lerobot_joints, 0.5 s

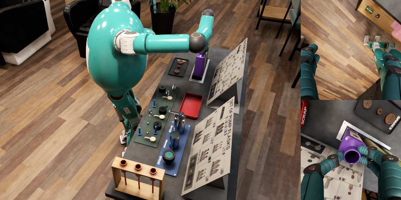R joints 96 46 -73 91 -83 90 153, 480 -84 1006, 0 2 -100, -5 100 2, 26, tips 0 -22 145, 12 21 146, -12 23 146. L joints 112 121 -92 127 -69 95 -62, 267 429 1086, -1 -1 -100, 0 -100 1, 126, tips 0 75 145, 12 -74 147, -12 -74 147. Torso joints 484. Base. Camera -79 -1364 1866, 13 72 -69, 98 -18 0
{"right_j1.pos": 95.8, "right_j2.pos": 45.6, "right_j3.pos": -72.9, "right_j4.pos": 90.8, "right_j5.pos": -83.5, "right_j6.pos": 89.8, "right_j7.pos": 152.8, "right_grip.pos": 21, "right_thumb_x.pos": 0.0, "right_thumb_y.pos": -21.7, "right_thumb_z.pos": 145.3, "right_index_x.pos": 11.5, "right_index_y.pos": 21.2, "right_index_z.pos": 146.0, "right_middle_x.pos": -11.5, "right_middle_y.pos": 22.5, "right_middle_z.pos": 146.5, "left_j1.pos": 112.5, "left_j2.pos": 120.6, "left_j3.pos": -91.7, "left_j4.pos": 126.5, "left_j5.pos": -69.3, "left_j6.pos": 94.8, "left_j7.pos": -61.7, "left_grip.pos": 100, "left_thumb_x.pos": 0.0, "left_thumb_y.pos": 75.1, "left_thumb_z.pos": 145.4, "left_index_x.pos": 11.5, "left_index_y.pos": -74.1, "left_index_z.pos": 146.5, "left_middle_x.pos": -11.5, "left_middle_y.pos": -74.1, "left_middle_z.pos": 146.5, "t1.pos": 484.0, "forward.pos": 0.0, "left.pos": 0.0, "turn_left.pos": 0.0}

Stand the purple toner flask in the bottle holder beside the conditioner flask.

{"right_j1.pos": 94.7, "right_j2.pos": 45.3, "right_j3.pos": -73.4, "right_j4.pos": 91.1, "right_j5.pos": -84.5, "right_j6.pos": 88.7, "right_j7.pos": 152.9, "right_grip.pos": 9, "right_thumb_x.pos": 0.0, "right_thumb_y.pos": -8.5, "right_thumb_z.pos": 141.0, "right_index_x.pos": 11.5, "right_index_y.pos": 12.7, "right_index_z.pos": 143.6, "right_middle_x.pos": -11.5, "right_middle_y.pos": 11.2, "right_middle_z.pos": 143.3, "left_j1.pos": 112.5, "left_j2.pos": 120.6, "left_j3.pos": -91.7, "left_j4.pos": 126.5, "left_j5.pos": -69.3, "left_j6.pos": 94.8, "left_j7.pos": -61.7, "left_grip.pos": 100, "left_thumb_x.pos": 0.0, "left_thumb_y.pos": 75.1, "left_thumb_z.pos": 145.4, "left_index_x.pos": 11.5, "left_index_y.pos": -74.1, "left_index_z.pos": 146.5, "left_middle_x.pos": -11.5, "left_middle_y.pos": -74.1, "left_middle_z.pos": 146.5, "t1.pos": 484.0, "forward.pos": 0.0, "left.pos": 0.0, "turn_left.pos": 0.0}
